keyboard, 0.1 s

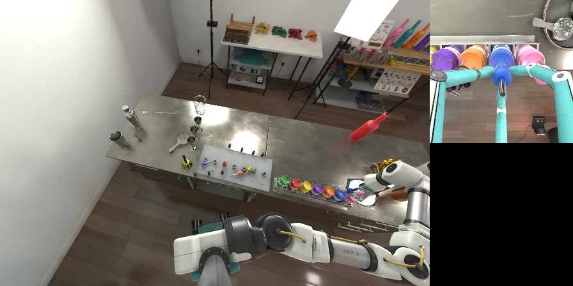R 753 938 228, 1 100 0, 70 0 -71, 24, tips 0 -18 199, 16 10 199, -16 9 199. Base. Camera 1148, -1 87 50, 100 1 0

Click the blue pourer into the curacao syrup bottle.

> f6 x15
